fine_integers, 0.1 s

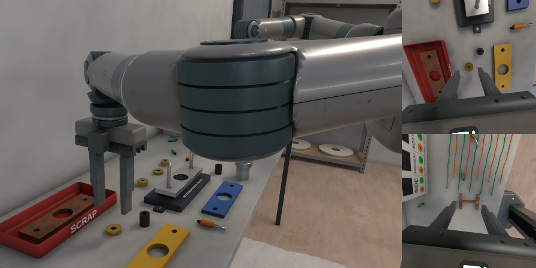R 483 -373 967, 0 0 -100, -99 16 0, 72. L 660 276 868, 0 0 -100, -99 16 0, 52. Base. Camera 381 786 1194, 20 -94 -29, -97 -22 6
48250,-37301,96740,20386,-23880,-10,7174,65977,27561,86822,-20415,23871,80,5226,0,0,0

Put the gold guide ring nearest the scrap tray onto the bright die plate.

48239,-37303,96736,20388,-23878,-7,7174,65988,27471,86035,-20418,23874,97,4826,4,1,0
